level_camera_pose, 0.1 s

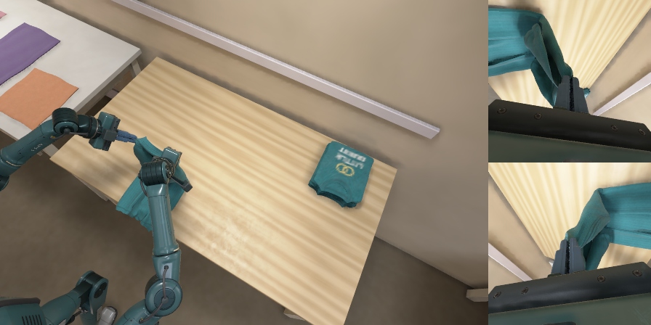R -208 821 425, 0 81 58, -41 53 -74, 3. L -360 812 511, 60 77 23, 41 -54 74, 3. Base. Camera 1844, 3 89 46, 100 -3 0
R448705356500581558459553426003 L410703378560577523541446574003 B500500500

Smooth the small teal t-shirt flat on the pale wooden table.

R445706350501578562461558428002 L406704372563574526539442572000
